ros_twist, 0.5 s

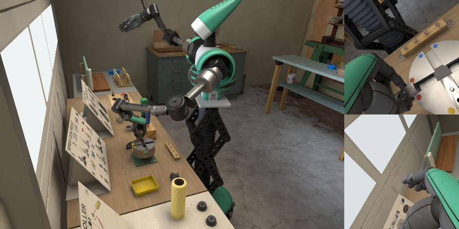R 508 -223 633, 76 40 -51, 40 -91 -11, 96, tips 15 -12 123, 21 106 124, 4 106 125, -13 107 122, -28 104 102. L 405 208 108, 0 0 -100, 95 31 0, 7, tips 15 -31 124, 16 -60 126, 6 -45 63, -10 -43 56, -22 -42 51. Base. Camera 347 1384 832, -9 -89 -45, -100 9 3

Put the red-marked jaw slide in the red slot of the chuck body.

right_twist: {linear: {x: 0.000, y: 0.000, z: 0.000}, angular: {x: 0.00, y: 0.00, z: 0.00}}
right_gripper: {position: 0.096}
right_thumb: {thumb_x: 0.000, thumb_y: 0.000, thumb_z: 0.000}
right_index: {index_x: 0.000, index_y: 0.000, index_z: 0.000}
right_middle: {middle_x: 0.000, middle_y: 0.000, middle_z: 0.000}
right_ring: {ring_x: 0.000, ring_y: 0.000, ring_z: 0.000}
right_little: {little_x: 0.000, little_y: 0.000, little_z: 0.000}
left_twist: {linear: {x: 0.001, y: 0.000, z: -0.001}, angular: {x: 0.00, y: 0.00, z: 0.00}}
left_gripper: {position: 0.014}
left_thumb: {thumb_x: 0.001, thumb_y: 0.008, thumb_z: 0.000}
left_index: {index_x: -0.002, index_y: -0.015, index_z: -0.002}
left_middle: {middle_x: 0.000, middle_y: 0.000, middle_z: 0.011}
left_ring: {ring_x: 0.001, ring_y: 0.002, ring_z: 0.010}
left_little: {little_x: -0.001, little_y: 0.001, little_z: 0.006}
cmd_vel: {linear: {x: 0.000, y: 0.000}, angular: {z: 0.000}}
